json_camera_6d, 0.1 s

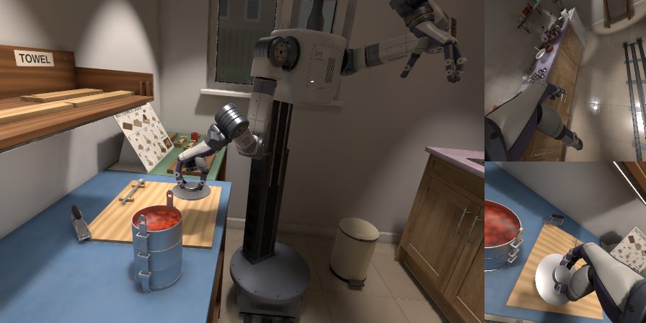R -148 66 762, -8 94 33, -98 -14 16, 34, tips 15 20 124, 24 69 125, 6 69 124, -9 40 58, -21 40 53. L 499 -233 709, -8 94 34, -56 -32 76, 96, tips 15 12 123, 21 -106 124, 4 -106 125, -13 -107 122, -28 -104 102. Base. Camera 495, 8 -94 -34
{"right": {"position": [-0.148, 0.066, 0.762], "rotation": [-0.198, 0.312, -0.929, -0.977, -0.142, 0.161], "gripper": 0.034, "thumb": [0.015, 0.020, 0.124], "index": [0.024, 0.069, 0.125], "middle": [0.006, 0.069, 0.124], "ring": [-0.009, 0.040, 0.058], "little": [-0.021, 0.040, 0.053]}, "left": {"position": [0.499, -0.233, 0.709], "rotation": [-0.822, 0.126, -0.555, -0.563, -0.322, 0.761], "gripper": 0.096, "thumb": [0.015, 0.012, 0.123], "index": [0.021, -0.106, 0.124], "middle": [0.004, -0.106, 0.125], "ring": [-0.013, -0.107, 0.122], "little": [-0.028, -0.104, 0.102]}, "base": [0.000, 0.000, 0.000]}

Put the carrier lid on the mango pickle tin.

{"right": {"position": [-0.148, 0.020, 0.726], "rotation": [-0.198, 0.315, -0.928, -0.977, -0.141, 0.160], "gripper": 0.019, "thumb": [0.016, 0.041, 0.119], "index": [0.022, 0.059, 0.122], "middle": [0.006, 0.059, 0.121], "ring": [-0.010, 0.041, 0.058], "little": [-0.021, 0.040, 0.052]}, "left": {"position": [0.499, -0.232, 0.709], "rotation": [-0.822, 0.126, -0.555, -0.563, -0.322, 0.761], "gripper": 0.096, "thumb": [0.015, 0.012, 0.123], "index": [0.021, -0.106, 0.124], "middle": [0.004, -0.106, 0.125], "ring": [-0.013, -0.107, 0.122], "little": [-0.028, -0.104, 0.102]}, "base": [0.000, 0.000, 0.000]}
